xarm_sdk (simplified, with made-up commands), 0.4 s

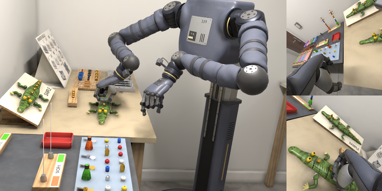R 453 -209 42, 3 -3 -100, 83 -56 4, 0, tips 17 41 105, 19 52 106, 6 43 69, -10 41 60, -21 40 55. L 421 99 103, 0 0 -100, -100 0 0, 34, tips 15 -13 124, 15 -80 125, 6 -43 74, -10 -41 66, -21 -39 60. Base. Camera 1177 1020 527, -58 -76 -29, -81 59 9
right.set_servo_cartesian([452.6, -208.5, 41.8, 177.8, 0.4, 55.8])
right.set_gripper_position(0)
right.move_thumb(17.1, 41.4, 105.0)
right.move_index(19.3, 52.1, 106.2)
right.move_middle(6.2, 43.1, 68.7)
right.move_ring(-9.8, 41.0, 60.3)
right.move_little(-21.4, 40.2, 54.7)
left.set_servo_cartesian([420.8, 99.5, 103.1, 179.9, 0.0, -89.9])
left.set_gripper_position(301)
left.move_thumb(15.3, -12.7, 124.2)
left.move_index(15.1, -80.2, 125.5)
left.move_middle(6.3, -43.2, 73.9)
left.move_ring(-9.8, -40.6, 66.2)
left.move_little(-21.1, -39.1, 59.5)
base.move(0.0, 0.0, 0.0)

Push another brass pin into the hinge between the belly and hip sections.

right.set_servo_cartesian([478.4, -283.4, 45.7, 177.8, 0.0, 59.2])
right.set_gripper_position(107)
right.move_thumb(17.1, 27.4, 107.0)
right.move_index(17.3, 66.1, 107.2)
right.move_middle(6.1, 42.7, 72.5)
right.move_ring(-9.8, 39.9, 66.1)
right.move_little(-21.5, 40.0, 57.7)
left.set_servo_cartesian([420.4, 99.6, 103.2, 179.9, 0.0, -89.9])
left.move_thumb(15.0, -12.5, 124.1)
left.move_index(14.7, -80.4, 125.4)
left.move_middle(6.3, -43.7, 73.4)
left.move_ring(-9.9, -40.6, 65.7)
left.move_little(-21.5, -38.7, 59.0)
